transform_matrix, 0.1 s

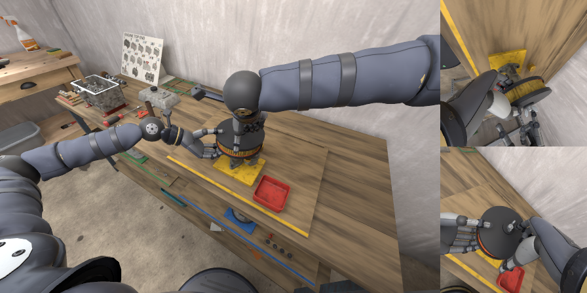R 496 40 207, 0 0 -100, 99 -15 0, 66, tips 15 -8 124, 15 102 125, 6 44 75, -10 40 67, -22 39 60. L 522 109 163, 33 -93 17, -6 16 99, 42, tips 15 -19 124, 20 -76 126, 4 -76 125, -13 -75 121, -27 -74 110. Base. Camera 129 19 539, 67 17 -72, 24 -97 0
right matrix: 0.153 0.988 -0.002 0.496 0.988 -0.153 -0.002 0.040 -0.002 -0.001 -1.000 0.207; gripper: 0.066; thumb: 0.015 -0.008 0.124; index: 0.015 0.102 0.125; middle: 0.006 0.044 0.075; ring: -0.010 0.040 0.067; little: -0.022 0.039 0.060
left matrix: 0.941 -0.063 0.333 0.522 0.338 0.159 -0.927 0.109 0.006 0.985 0.171 0.163; gripper: 0.042; thumb: 0.015 -0.019 0.124; index: 0.020 -0.076 0.126; middle: 0.004 -0.076 0.125; ring: -0.013 -0.075 0.121; little: -0.027 -0.074 0.110
base: 0.000 0.000 0.000

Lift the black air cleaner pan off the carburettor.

right matrix: 0.153 0.988 0.002 0.505 0.988 -0.153 -0.003 0.058 -0.002 0.002 -1.000 0.207; thumb: 0.015 -0.009 0.124; index: 0.015 0.101 0.125; ring: -0.010 0.041 0.066; little: -0.021 0.040 0.060
left matrix: 0.941 -0.063 0.332 0.521 0.338 0.163 -0.927 0.109 0.004 0.985 0.175 0.163; gripper: 0.027; thumb: 0.015 -0.040 0.119; index: 0.021 -0.063 0.123; middle: 0.004 -0.068 0.123; ring: -0.013 -0.073 0.121; little: -0.027 -0.073 0.110
